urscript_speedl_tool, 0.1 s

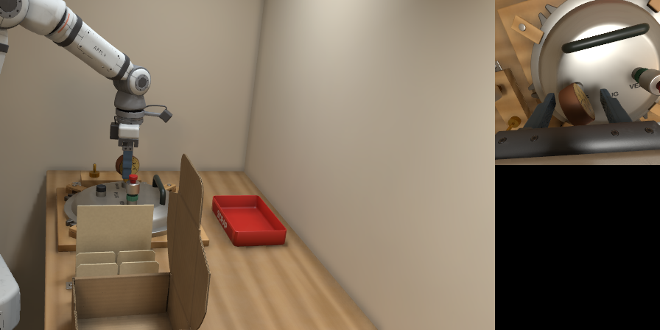R -242 505 1392, 0 100 -1, 15 -1 -99, 68. Camera 615, 4 31 95, 99 -11 0

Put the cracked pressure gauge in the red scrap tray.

speedl(in_tool([0.005, -0.006, 0.001, -0.04, -0.06, 2.03]), a=5)
rq_move(98)
